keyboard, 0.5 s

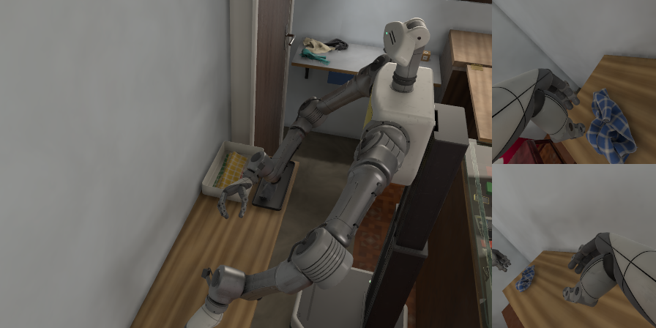R -33 1203 1093, 2 47 -88, -100 0 -2, 35, tips 14 25 134, 25 76 136, 7 76 135, -12 77 132. L -126 1231 622, 0 100 0, 70 -1 72, 36, tips 14 -25 134, 25 -77 135, 7 -77 136, -12 -78 131. Base. Camera 1371, 1 66 75, 100 -1 0

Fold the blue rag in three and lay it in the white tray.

R> x1 L> a17 f17 w8 q20 x1
